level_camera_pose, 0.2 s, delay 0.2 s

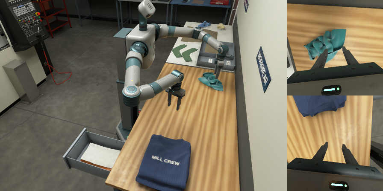R 198 933 1013, 0 100 0, -78 0 62, 60. L 658 991 1498, -1 100 0, -14 0 -99, 62. Base. Camera 1941, -1 63 77, 100 2 0
R550733503500600500422500562060 L665748624499600500486500401062 B500500500

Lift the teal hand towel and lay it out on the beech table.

L673759615501600501474501404062
